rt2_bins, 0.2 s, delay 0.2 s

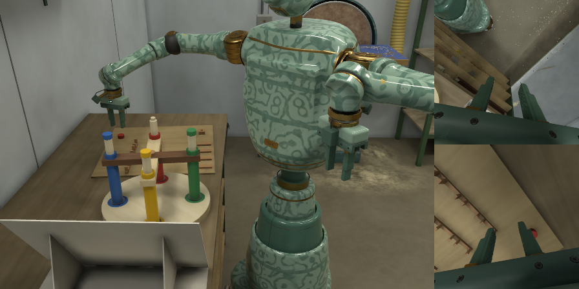R 378 -614 116, 0 0 -100, 36 -93 0, 40. L 378 372 295, -1 1 -100, 31 95 1, 44. Base. Camera 1134 755 769, -62 -64 -45, -71 70 -2

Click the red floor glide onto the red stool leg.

0 114 107 117 127 128 121 161 128 128 128 128 128 128 152 128 128 128
